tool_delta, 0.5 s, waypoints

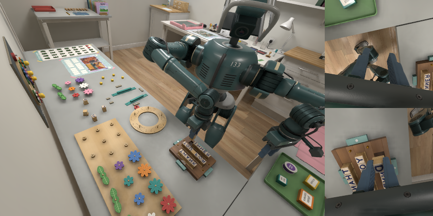R 210 519 424, -1 100 0, 77 0 64, 17. L 475 470 318, 0 100 -1, -97 0 -26, 34. Base. Camera 598, 9 66 74, 99 -13 0

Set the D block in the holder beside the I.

R498500525500500499493 L500500500 B500500500
